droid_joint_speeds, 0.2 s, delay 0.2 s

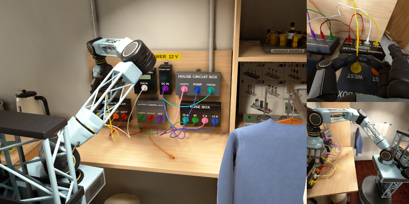R joints 41 51 91 98 -63 80 -42, 727 139 289, 23 -3 -97, -17 98 -7, 0, tips 0 -13 159, 30 95 176, 0 7 161, -30 95 176. Torso joints 461. Base. Camera -755 -720 836, 87 34 -35, 35 -94 -5

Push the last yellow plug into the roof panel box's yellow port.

[0.00, 0.01, 0.00, 0.01, -0.01, 0.00, 0.01, 1.00, 0.000, 0.015, -0.010, 0.000, 0.000, 0.000, 0.000, -0.025, -0.020, 0.000, 0.000, 0.000, 0.006, 0.000, 0.000, 0.00]
